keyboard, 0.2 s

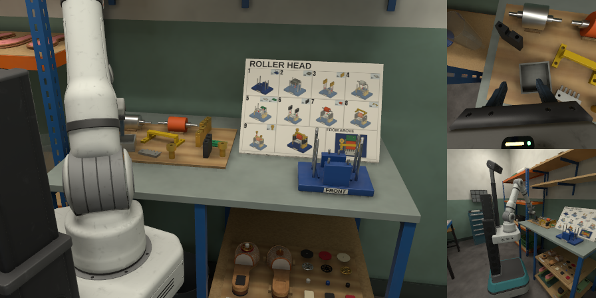R -344 479 1181, -5 90 42, 99 0 11, 62. Base. Camera 547, 0 41 91, 100 -1 0

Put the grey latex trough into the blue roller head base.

> d17 r13 s6 z28
